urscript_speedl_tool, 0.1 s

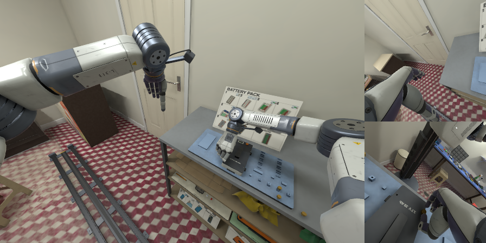R 223 517 401, -2 100 0, -57 -1 -82, 8, tips 17 30 106, 18 64 108, 6 44 74, -10 40 66, -22 39 59. L -83 219 446, 0 100 0, 23 0 -97, 96, tips 15 12 123, 21 -106 124, 4 -106 125, -13 -107 122, -28 -104 102. Base. Camera 560, 0 58 81, 100 0 0

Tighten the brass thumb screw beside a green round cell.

speedl(in_tool([0.002, 0.003, 0.002, 0.00, 0.02, -1.42]), a=5) # right
rq_move(234) # right
set_thumb([0.000, 0.000, 0.000]) # right
set_index([0.000, 0.000, 0.000]) # right
set_middle([0.000, 0.000, 0.000]) # right
set_ring([0.000, 0.000, 0.000]) # right
set_little([0.000, 0.000, 0.000]) # right
speedl(in_tool([0.000, 0.000, 0.000, 0.00, 0.00, 0.00]), a=5) # left
rq_move(0) # left
set_thumb([0.000, 0.000, 0.000]) # left
set_index([0.000, 0.000, 0.000]) # left
set_middle([0.000, 0.000, 0.000]) # left
set_ring([0.000, 0.000, 0.000]) # left
set_little([0.000, 0.000, 0.000]) # left
set_base([0.000, 0.000, 0.00])
